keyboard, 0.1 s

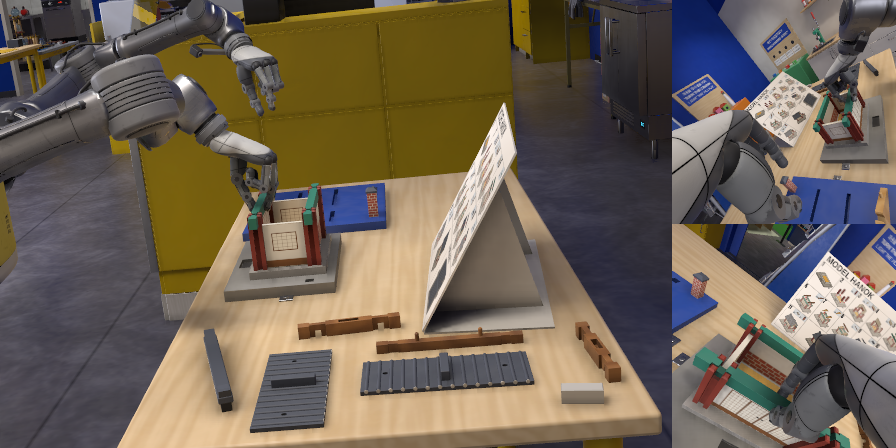R -184 422 1673, 1 100 -1, 100 -1 -9, 1, tips 16 37 134, 18 60 135, 7 49 68, -11 47 60. L -185 296 2018, 17 96 -22, -58 28 77, 22, tips 14 -24 134, 17 -78 135, 7 -47 80, -11 -43 71. Base. Camera 536, -3 27 96, 99 11 0

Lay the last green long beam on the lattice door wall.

R> x1 thumb -2 -14 5 index -2 14 6 L> x1
